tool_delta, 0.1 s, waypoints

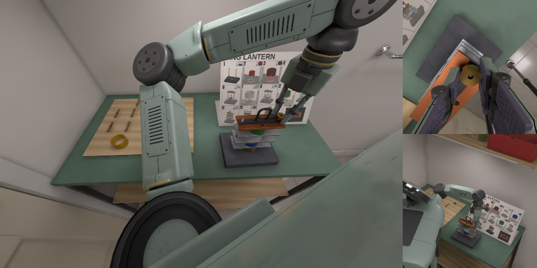R 241 276 295, 0 100 1, 66 0 -75, 23. Base. Head -27 52. Camera 481, 0 79 62, 100 0 0

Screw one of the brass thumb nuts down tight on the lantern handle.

R500502503499499604492 B500500500 E502499
